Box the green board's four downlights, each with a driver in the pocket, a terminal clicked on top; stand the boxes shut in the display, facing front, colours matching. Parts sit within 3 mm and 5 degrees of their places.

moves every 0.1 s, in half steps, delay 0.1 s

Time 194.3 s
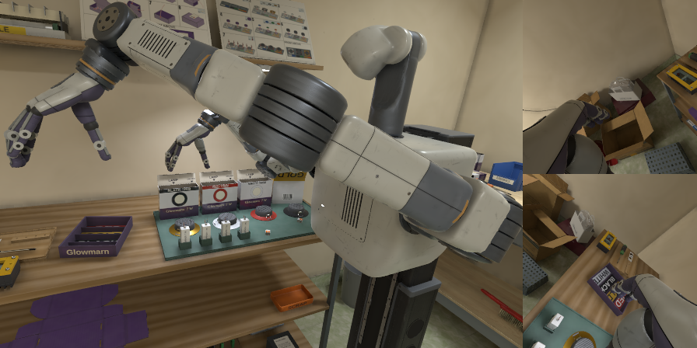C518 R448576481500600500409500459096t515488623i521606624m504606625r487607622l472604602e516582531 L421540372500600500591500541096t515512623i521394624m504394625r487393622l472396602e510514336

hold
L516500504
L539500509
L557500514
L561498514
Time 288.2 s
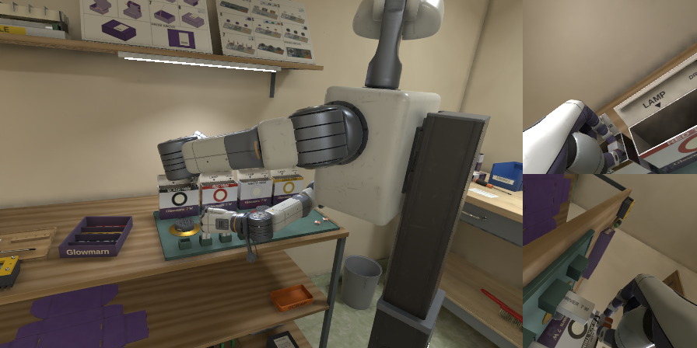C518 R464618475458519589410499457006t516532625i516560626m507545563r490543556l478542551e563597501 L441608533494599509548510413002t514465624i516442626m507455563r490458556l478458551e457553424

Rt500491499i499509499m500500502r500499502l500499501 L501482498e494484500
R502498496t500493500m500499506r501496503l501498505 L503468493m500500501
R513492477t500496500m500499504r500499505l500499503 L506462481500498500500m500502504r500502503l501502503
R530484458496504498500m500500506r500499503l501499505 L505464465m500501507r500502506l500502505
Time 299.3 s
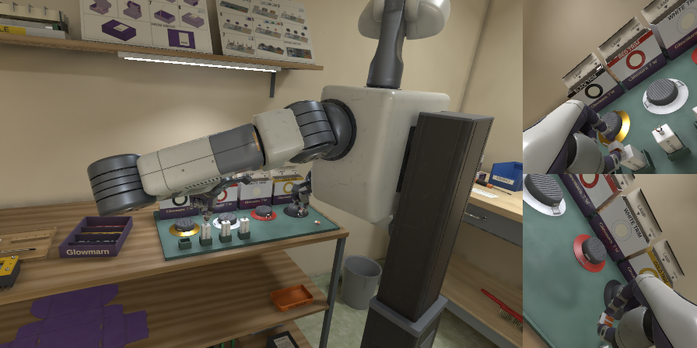C518 R549623516523596516443500582004t515535624i515561625m507545563r490543556l478542551e625610469 L463615476493599512547514413006t514467623i516436626m507456566r490458558l478459553e443553374

Li500505500
Lt501497501i501505500l500500504
Lt501497501i501505500
Lt500499500i500503499
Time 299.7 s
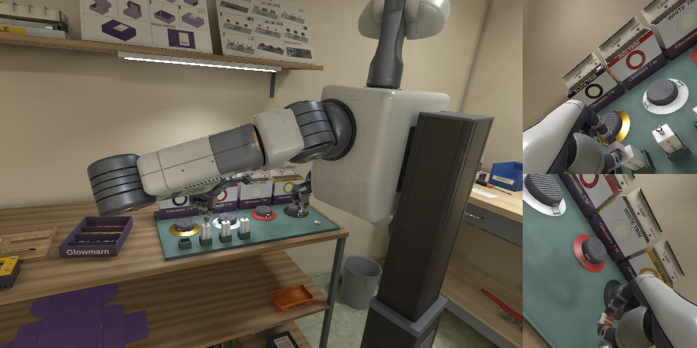C518 R549623516523596516443500582004t515535624i515561625m507545563r490543556l478542551e625610469 L463615476493599512547514413002t515466624i516441626m507457574r490460566l479461560e443553374

Lt501494498i501508497m500500498r500500498l500500498
Lt501488495i502512495m500500497r500500497l501500497
Lt501486495i502513495m500500497r500500497
R485496490504492495500 L500490500t501486495i502513495m500500497r500500497l501499497
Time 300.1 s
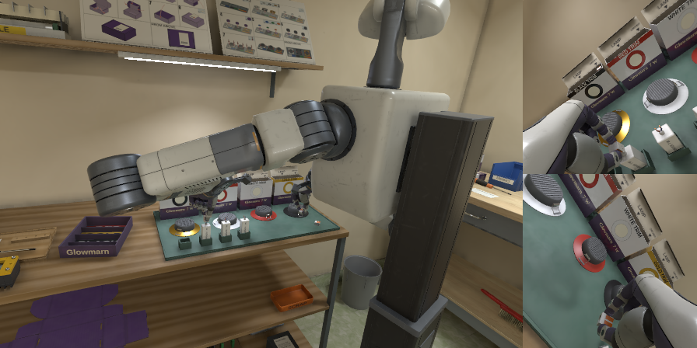C518 R549623516523596516443500582004t515535624i515561625m507545563r490543556l478542551e625610469 L463615476493599512547514413000t515465624i516443625m507457572r490460564l479461558e443553374

R457490472509480489500 L500472500m500500497r500500497
R432486455516468481500 L500446504m500500497r500500497l500500498
R419484445525458476500t501513496i503485495e434506529 L501426509m500500497r500500497l500500498
R416482442529452475500e436502530 L507418526
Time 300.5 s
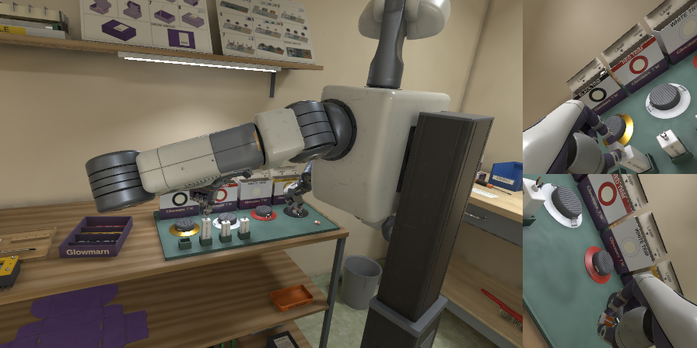C518 R540621511528592527431499573004t515535624i515561625m507545563r490543556l478542551e619611471 L463609477493599512547514413000t515465624i516443625m507456569r490460560l479460555e442551374

R421482444531450476500e443500529 L516420552m500500497r500499497l500499498
R425484446532452479500e450498523 L528432580
R430488450534452481500 L531444599t502486496m500500497l500499498
R432488451534452486500 L532456608e499500625
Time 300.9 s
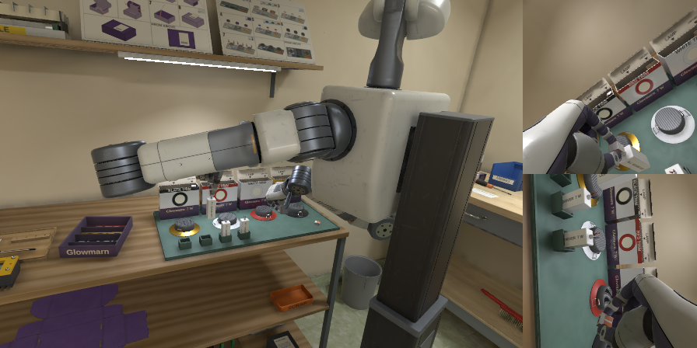C518 R525617501529578556411499546004t515534624i517561626m507545563r490543556l478542551e607612477 L467594488493599512547514413000t515465624i516443625m507456565r490459557l478459552e440549384

R433488451535450488500 L532460612m500499498r499499499l500499499e507496626
R434486450536450491500 L535462616e515492627
R437488453537450493500 L536464614e524492622
R435488452538450498500 L535464616t502486495r500498499e531488616
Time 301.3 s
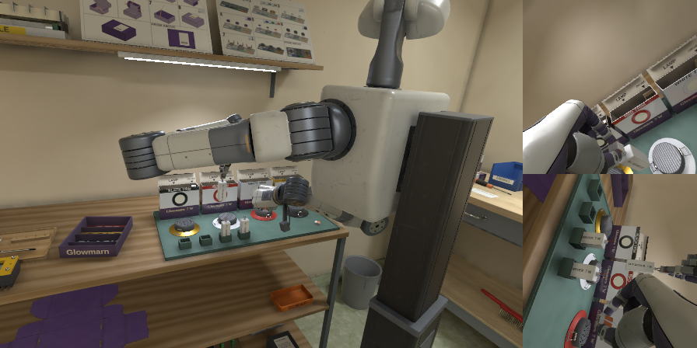C518 R511613492512559580401500515004t515534624i517561625m507545563r490543556l478542551e601610481 L473586509493599512547514413001t515465624i516443625m507455563r490459556l478458551e441548409

R433488453538450502500 L533464615e537486610
R430488454539452505500 L528468613502502501500e541480601
R424490454538450507500 L521472608
R421496466533454509500 L508482596
